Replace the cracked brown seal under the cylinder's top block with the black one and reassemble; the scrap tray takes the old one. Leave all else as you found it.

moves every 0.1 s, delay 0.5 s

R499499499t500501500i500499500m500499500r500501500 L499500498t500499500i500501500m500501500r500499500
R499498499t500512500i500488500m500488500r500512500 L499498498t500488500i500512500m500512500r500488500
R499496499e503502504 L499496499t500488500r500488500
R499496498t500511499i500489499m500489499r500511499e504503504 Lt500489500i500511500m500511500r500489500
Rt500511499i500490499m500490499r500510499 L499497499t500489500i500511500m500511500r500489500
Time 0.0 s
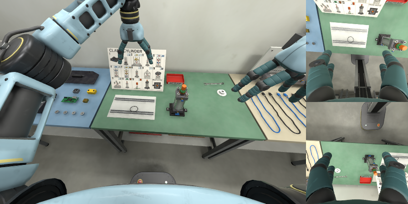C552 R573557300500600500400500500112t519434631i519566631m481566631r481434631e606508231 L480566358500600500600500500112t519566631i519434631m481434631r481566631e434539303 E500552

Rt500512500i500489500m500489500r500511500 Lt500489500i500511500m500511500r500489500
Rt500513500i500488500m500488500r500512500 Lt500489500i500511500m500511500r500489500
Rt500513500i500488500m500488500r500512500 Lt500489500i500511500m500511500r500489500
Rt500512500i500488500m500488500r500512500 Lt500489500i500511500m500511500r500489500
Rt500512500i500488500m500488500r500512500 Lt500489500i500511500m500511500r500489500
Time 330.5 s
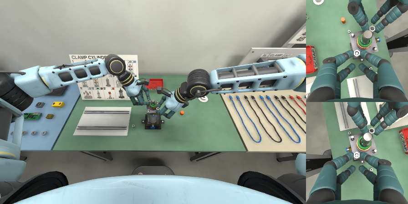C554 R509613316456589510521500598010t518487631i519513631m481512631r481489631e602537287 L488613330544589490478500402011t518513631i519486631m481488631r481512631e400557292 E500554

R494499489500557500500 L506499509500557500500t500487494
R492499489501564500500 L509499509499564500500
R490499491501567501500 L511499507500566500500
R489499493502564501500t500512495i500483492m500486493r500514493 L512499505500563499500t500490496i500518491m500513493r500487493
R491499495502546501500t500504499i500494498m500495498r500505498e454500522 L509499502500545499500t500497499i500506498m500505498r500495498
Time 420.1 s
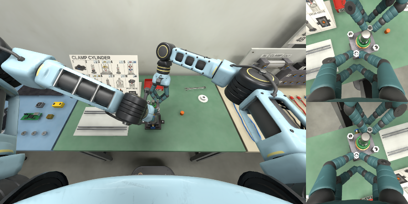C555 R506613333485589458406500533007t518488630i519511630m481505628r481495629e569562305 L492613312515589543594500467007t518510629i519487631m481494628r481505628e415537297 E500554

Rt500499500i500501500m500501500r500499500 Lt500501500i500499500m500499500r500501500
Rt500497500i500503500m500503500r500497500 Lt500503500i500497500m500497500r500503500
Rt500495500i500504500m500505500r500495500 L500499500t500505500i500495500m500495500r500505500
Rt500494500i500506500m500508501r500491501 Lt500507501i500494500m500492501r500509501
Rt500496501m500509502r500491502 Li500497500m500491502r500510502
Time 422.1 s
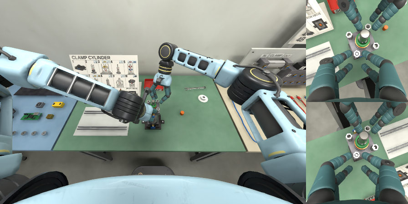C555 R506613334486589456404500529019t518483631i519518631m481517631r481483631e571562305 L492613312514589542595500468018t518517631i519483631m481483631r481518631e412535296 E500554

Rt501513493i500482491m500483491r500518491 Lt500489494i500521490m500517491r500483492
Rt500516492i500478488m500480489r500520488 Lt500487493i500524487m500520489r500480489
Ri500479489m500484492r500515491 Lt500487493i500524487
R502499498500512500500t500516493i500478489m500484492r500516491 L498499499500511500500t500486494i500525488m500516492r500484492
R506499497500532500500 L494499501500531500500i500525487e467500485
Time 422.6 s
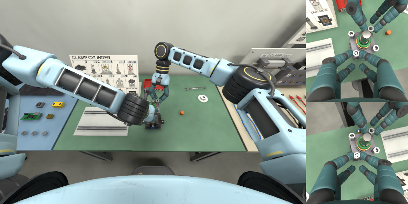C554 R505613334490589456402499521010t518487631i519513631m481512630r481489631e567561306 L492613312511589544597500477011t518512631i519485632m481488631r481513631e416536298 E500554

R509499494500551500500 L491499504500550500500m500516491e452501475
R510499492499562500500 L490499506500561500500e449501470
R510499489499566501500 L490500508500565500500
R508499488499567501500 L492499510501566499500
R505499488499555502500t500509497i500489495m500492496r500508496 L495499510501554498500t500493497i500513495m500508496r500492496
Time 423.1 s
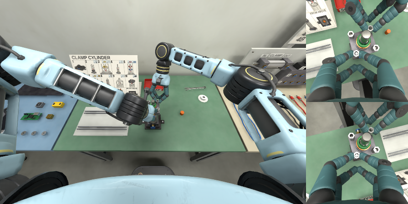C555 R505613333487589457404500527007t519488630i519511630m481506628r481495628e568561305 L492613312514589543596500471007t518510629i519487631m481495628r481506628e416536297 E500554

R503498492499534502500t500499500i500500499m500501500r500501500 L498499506501533498500t499500500i500499500m500501500r500500499
R500499498499504501500t500498500i500502500m500502500r500498500 L500499501501503499500t500502500i500498500m500498500r500502500
R498499504499473500500t500496500i500503500m500504500r500496500 L502500494501473500500t500504500i500496500m500496500r500504500
R495500508500451500500t500495500i500505500m500506501r500492501e459501524 L505500490500451501500t501506500i500494500m500492501r500507501
R492500509500439500500t500495500i500505501m500508502r500491502 L507500489500440500500t500507500i500495500m500490502r500508502
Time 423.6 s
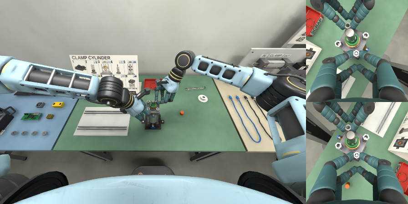C554 R509613331460590483459499591007t519488630i519511630m481506628r481495628e591563298 L489613315541590518540500408007t518510630i519487631m481495628r481506628e398537287 E500554

R490499508500435500500m500508502r500491502 L510499490501435500500t500504501i500498500m500491502r500507502e544490527
R489499506500434500500m500506502 L511498492501433499500m500494502r500505502e557494530
R490498503500445500500t500504500i500496500m500499501r500502501 L511497493502444499500t500497500i500505500m500502501r500498501e554496526
R494498500500465500500r500503501 L508498495502465499500t500495500m500503501e537498516
R497499499t500504500i500495500 Li500505500m500504500r500496500
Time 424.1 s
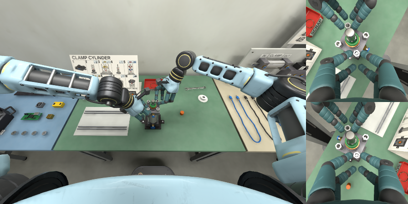C554 R508613332462589476445500584017t519483631i519516630m481512628r481489629e592563297 L489614314537590524554500416018t518516630i519482631m481489629r481512629e398537287 E500554

Rt500504500i500496500m500496500r500504500 Lt500496500i500505500m500504500r500496500
Rt500504500i500497500r500503500 Lt501500500i500501500m500501500r500499500
Rt500502499i500496498m500497499r500504498 Lt500497498i500507497m500507497r500494497
Rt500508496i500487494m500489495r500512494 Lt500491496i500515493m500514493r500486493
Rt500514493i500479489m500481490r500520489 Lt500486493i500523488m500522488r500479489
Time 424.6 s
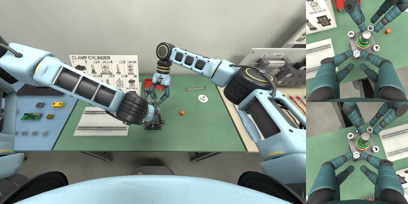C555 R505613334488589455403499524015t519484631i519515631m481515631r481486631e568562305 L492613312511589544597500476015t518516631i519484631m481485631r481514631e416534297 E500554

Rt500515493i500478488m500480489r500520489 Lt500487494i500524488r500482490
Rt500515493m500483491r500516491 Lt500487494m500517491
R503499498500511500500i500478489 L498499499500511500500
R507499496500531500500 L494499501500532500500
R510499494500551500500 L491499503500550500500
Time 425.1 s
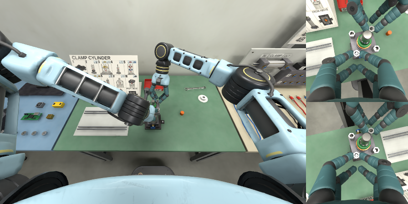C554 R505613334490589456402500521008t519487630i519511630m481508628r481494628e567562305 L492614312510589544598500478008t519511629i519487630m481494628r481506628e418534298 E500554

R511499492500562500500e564502479 L490499506500561500500
R510499489500566500500 L491499508500565500500
R508499487499567501500 L493499510500567499500
R506499488499555502500t500507497i500489495m500492496r500508496 L495499509501555498500t500494498i500512495m500509496r500492496
R503499492499534502500t501500500i500500499m500501500r500501500 L498499506501534498500t500501500i500501500m500500499r500500499
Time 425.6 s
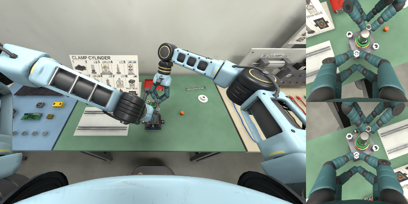C555 R506613333485589457406500533007t519487630i519511630m481506628r481496627e571562305 L492614312515589542594500466007t519511629i519487630m481495628r481506628e414534296 E500554

R500499498499504501500t500498500i500502500m500502500r500498500 L500499500502504499500t500502500i500498500m500498500r500502500e501497499
R498499504499473500500t500496500i500504500m500504500r500496500 L503500494501474500500t500504500i500496500m500496500r500504500
R495499508499451500500 L505500490500452501500
R493500509500439500500e445500528 L507500489500440500500i500497500
R490500508500435500500i500503500m500505501r500493501e434497528 L509499490501435499500i500499500m500495501r500504501
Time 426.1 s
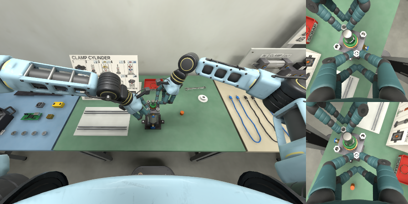C554 R509613331457589488471499596008t518487630i519511630m481507628r481495627e595562295 L488613315543589512529499404008t519511629i519487630m481495628r481506628e397537287 E500554

R488499506500434500500t500499501i500503501m500506502r500492503e428494524 L511498492502433499500t500501500i500499500m500494501r500505501
R490498503500445500500t500502501i500497501m500501503r500498503 L511498493502444499500t500499502i500504501m500499503r500502503
R494498500500465500500i500497501m500500502r500500502 L508498495502465499500m500500503
Rt500504500i500496500m500498501r500502501 Lt500498501m500501501
R499499498501494499500t500504500i500496500m500497500r500502500 Lt500499500i500501500r500501501
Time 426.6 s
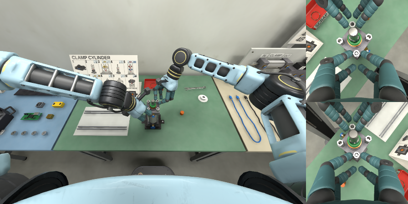C554 R508613333467589469431500572016t519483630i519515630m481511628r481491628e587563300 L490614313532590530568500427017t519516629i519483630m481490628r481510628e401533289 E500554

Rt500500501i500499500m500499500r500500501 L501499498500498500500t500495498i500508497m500507497r500494498
Rt500505498i500490496m500491496r500509496 Lt500490495i500517492m500515493r500486493
Rt500512494i500481490m500482491r500518491 Lt500485493i500525487m500522488r500478488
Rt500516492i500476487m500477488r500523487 Li500525487m500518490r500482490
R503499498500512500500m500483491r500517490 L498499499500512500500t500487494m500517491r500483491
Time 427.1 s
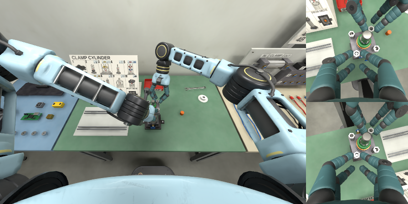C554 R505613334489589455402499522012t519486631i519514631m481513631r481487631e567562305 L492613312510589544597500477013t519515631i519485632m481488631r481513631e418532297 E500554

R507499496500532500500t500515493i500477488m500483491r500517491 L494499501500532500500
R510499494500551500500e554505486 L491499503500551500500
R511499491500562501500e565502479 L490499506500562500500
R510499489500566501500 L491499508500565500500
R508500488499566501500 L493499510501565499500
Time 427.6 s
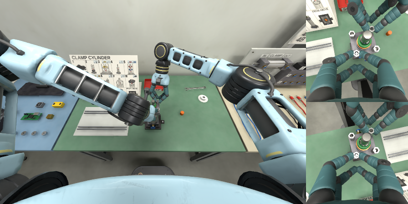C555 R505613334490589456402500521007t519487630i519511630m481505628r481495628e567561305 L492613312510589544598500479007t519511629i519487631m481496627r481506628e419532297 E500554

R506499488499555501500t500508497i500487494m500490495r500510495 L496499509501555498500t500493497i500514494m500509495r500490495e476524491
R503499492499534502500t500501500i500499500m500499500r500501500 L498499506501535498500t500499500i500501500m500501500r500499500
R500499497499506501500t500498500i500502500m500502500r500498500 L500499501501507499500t500502500i500498500m500498500r500502500
R498500503499475500500t500496500i500503500m500504500r500496500 L502500495501476500500t500504500i500496500m500496500r500504500
R496500508500452500500t500495500i500504500m500504500r500496500 L505500490501453501500t500504500i500496500m500496500r500504500
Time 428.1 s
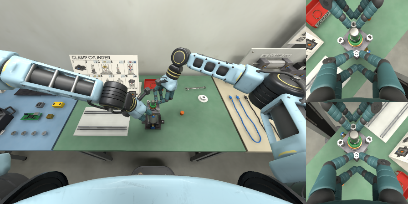C554 R508613332463590475443499582007t519487630i519510630m481505628r481495628e587562300 L489613314536590525557500418007t519510629i519487631m481496628r481507628e402532289 E500554

R493499509500440500500m500503500r500497500 L507500489500440500500t500503500
R491499508500435500500t500499500i500503500m500506501r500494501e437497527 L509499490501435499500i500498500m500493501r500505501
R488499506500434500500i500503500m500507501r500493501 L511498492501433499500t500502501i500498500m500492502r500506502
R489499503500443500500t500503501i500496500m500500502r500500502 L511498493502443499500t500498501i500505500m500499502r500500502
R493499501500463500500t500503501i500496501m500499502r500501502 L508498495502463499500t500498501i500505500m500501502r500499502
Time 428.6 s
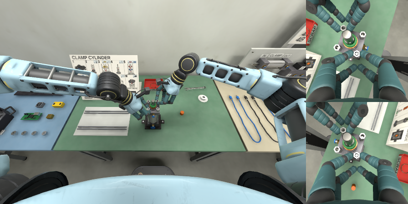C554 R509613331458589483462500592013t518484630i519514631m481508629r481491629e596562295 L489614315541589517538500408014t519514630i519484631m481493628r481510629e397537287 E500554

R497499499t500504500i500496500 Lt500496501i500505500r500497501
Rt500505500i500497500m500498500r500502500 Lt500496500i500504500m500502500r500497500
Rt500504499i500494498m500495498r500505498 Lt500498499i500506498m500505498r500495498
Rt500509496i500485494m500486494r500514494 Lt500493496i500514494m500513494r500487494
Rt500514493i500477489m500479489r500522489 Lt500488494i500522489m500519490r500481490
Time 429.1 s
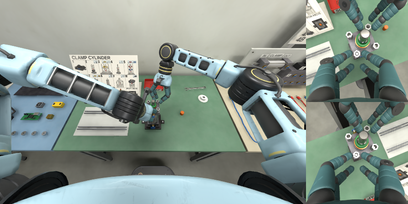C555 R506613334485589457405499530016t518483631i519515631m481514630r481486630e572562304 L492614312514590542595500469016t519516631i519483631m481486630r481514631e413534295 E500554

Rt500516492i500476487m500480489r500520489 Lt500487494i500524488m500518490r500482490
R502499498500510500500r500519490 L499499499500509500500t500486494i500525487m500518490r500482490
R506499496500530500500r500518490 L495499501500529500500e470498486
R509499494500549500500 L491499503500549500500e453498475
R511499492500561500500 L490499505500561500500t500487494e448501470
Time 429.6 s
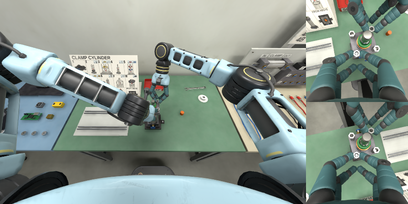C554 R505613334490589456402499521008t518487631i519511631m481506628r481494629e567562305 L492614312510589544598500478008t519512630i519487631m481494628r481506629e417534298 E500554

R510499490499565500500e562500475 L491499507500565500500
R508499488499566501500e559496471 L492499510500567499500
R506499488499556501500t500509497i500487494m500490495r500510495 L495499510501557498500t500493497i500514494m500510495r500490495
R503499491499536502500t500501500i500499500m500499500r500501500 L498499506501536498500t500499500i500501500m500501500r500499500
R500499497499507501500t500498500i500502500m500502500r500498500 L500499501502507499500t500502500i500498500m500498500r500502500
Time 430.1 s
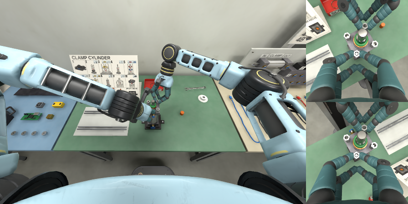C554 R507613333476590463416499554007t518487630i519511630m481505628r481495629e575563304 L491614313524590538584500446007t519511630i519488631m481495628r481506628e410534294 E500554

R498499504499476500500t500496500i500503500m500504500r500496500 L502499494501476500500t500504500i500496500m500496500r500504500
R496500508500452500500t500494500i500506499m500508500r500492500 L504500490500453501500t500506500i500495500m500492501r500507501
R493500509500440500500t500494500i500506500m500509501r500491501 L507500489500441500500t500506501i500495500m500491502r500509502
R491499508500435500500t500498501m500508502r500491502 L509499490501436500500t500503501i500497500m500492502r500508502
R489499506500434500500m500506502e430495524 L512498492502434499500t500502501m500494501r500506501
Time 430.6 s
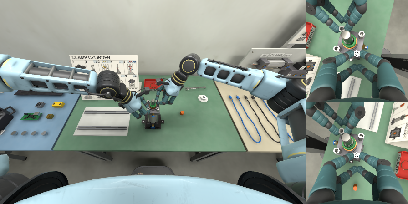C554 R509613330456589490476499597009t518487630i519512631m481507629r481494629e597561294 L488613316544589510524499403009t519512630i519486631m481494629r481507629e397537286 E500554

R489499503500443500500t500509500i500496500m500498501r500502501e437492517 L511498493502442499500t500496500i500505500m500503501r500497501
R493499501500463500500t500505500m500497501e458494509 L508498495502462499500i500505500m500503501r500496501
Rt500505500m500496500r500504500 Lt500495500i500505500
R499499498501494499500t500499500i500496500m500496500r500504500 Lt500496500i500505500m500503500r500496500
Rt500501500i500500501m500499500r500501500 Lt499500500i500502499r500497499
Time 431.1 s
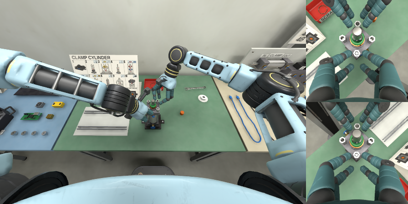C554 R507613333473589464420499559022t518480631i519519631m481516630r481484630e583563301 L490614313526590535580500440022t519519631i519481631m481484630r481516630e404532290 E500554

Rt500505498i500494498m500494498r500506498 Lt500496498i500510496m500510496r500490496
Rt500512495i500485493m500485493r500515493 Lt500490495i500519491m500518491r500482491
Rt500517492i500477488m500477488r500523488 Lt500485493i500525487m500522487r500478487
R502499499500510500500t500517492 L499499499500510500500t500487494i500523488m500518490r500483490
R506499497500530500500i500478489 L495499501500530500500t500487494i500524487m500518490r500482490
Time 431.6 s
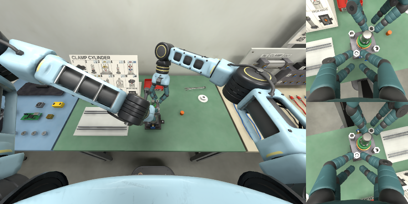C554 R505613334489589455402499522012t518486631i519514631m481513631r481487631e567561305 L492613312510589544598500478012t519514631i519485631m481487631r481513631e418532297 E500554

R509499495500549500500 L492499503500549500500
R511499492500561501500e563503480 L490499506500561500500e448503472
R510499490500565501500i500479489e564500475 L491499508500565499500e456503473
R509499488499566501500e558497472 L493499510501565499500e466509480
R506499488499557502500t500510496i500487494m500490495r500510495e545496475 L496499509501556498500t500492497i500515494m500511495r500489495e476523490
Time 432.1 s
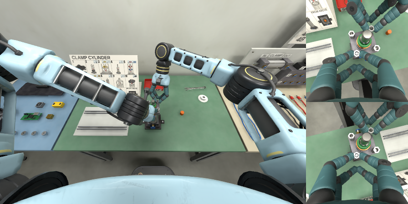C554 R505613333488589457404500527007t518488630i519511630m481505628r481495628e568561305 L492614312512589543596500473007t519511629i519488630m481494628r481505628e418532297 E500554

R503499492499537502500t500502499i500498499m500498499r500502499 L498499506501537498500t500499499i500503499m500502499r500498499
Rt500498500i500501500m500502500r500498500 L499499503501518499500t500502500i500498500m500498500r500502500
Rt500496500i500503500m500504500r500496500 Lt500504500i500496500m500496500r500504500
Rt500495500i500505500m500507501r500493501 Lt500504500i500496500m500496500r500504500
Rt500494501i500506501m500509502r500491502
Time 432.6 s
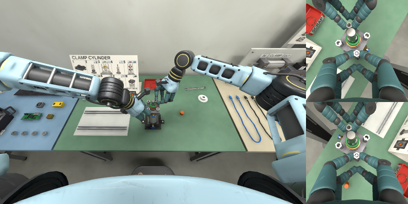C554 R509613331460590481456499590007t518488630i519511630m481506628r481495628e591562298 L489614315540590519543500410007t519511629i519488630m481494628r481505628e400533288 E500554

R500499498t501497501m500508502r500492502 Lt500502501i500498500m500494501r500507501
Rm500506502r500494502 Lt500502501i500498500m500493502r500508502
R500499499500499500500m500504501r500496501 L500499498500499500500t500502501m500493502r500507502
R499500502500483500500 L501499495500483500500r500505501
R497500506500463499500r500498500 L503500491500463500500t500502501m500497501r500503501
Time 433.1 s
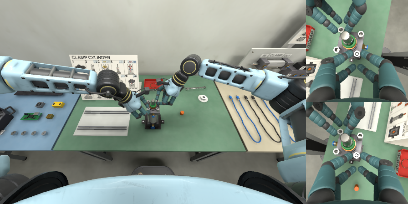C554 R509613330455589491478499598016t518483630i519516630m481511629r481489629e598561294 L488613316545589510521500402016t519516630i519483631m481490629r481509629e396538286 E500554

R494500509500446499500 L506500488500446500500
R492499509500437500500m500501500 L508499489500438500500
R489499508500434500500 L510499491501434499500m500499500r500501500
R488499505500435500500t500504500i500496500m500497500r500503500e430495521 L512499492502435499500t500496500i500503500m500504500r500496500
R491499502500451500500t500506500i500495500m500496500r500504500 L510498494502450499500t500494500i500504500m500505500r500495500
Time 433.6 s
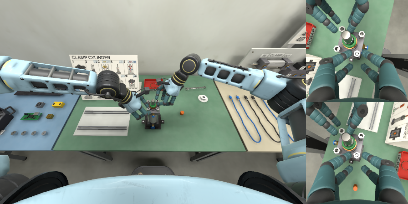C554 R509613331457589487469499595022t519481631i519519631m481519631r481482631e597561294 L488613315543589514530500405021t519518631i519481631m481482631r481518631e396538286 E500554

R495498500500472500500i500495500m500496500r500504500 L507498495502471499500t500494500i500504500m500505500r500495500
Rt500505500i500495500m500496500r500504500 Lt500495500i500504500m500505500r500495500
R499499498501496499500t500501500i500496500m500496500r500504500 L501499498500496500500i500504500
Rt500502499i500498499m500499500r500501500 Lt500498499i500502499m500502499r500498499
Rt500509496i500489495m500490496r500510496 Lt500494497i500510496m500509496r500491496
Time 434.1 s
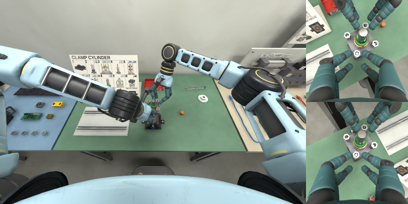C555 R506613334483589458407499537018t519483631i519517631m481518631r481482631e575562304 L491614312517590541592500462019t519518631i519482631m481483631r481517631e410534294 E500554

Rt500515493i500480490m500482491r500518491 Lt500489494i500517492m500516492r500484492
R501499499500502500500t500518491i500476487m500478488r500522488 L500500499500502500500t500487494i500520491m500517491r500483491
R504499498500518500500t500517492i500477488m500484491r500515491 L496500500500517500500t500486493i500522489m500515491r500485491
R507499496500538500500r500515492 L492500502500538500500i500523488m500516491r500484491e461500482
R510499493500555500500 L490500504500555500500e448500473
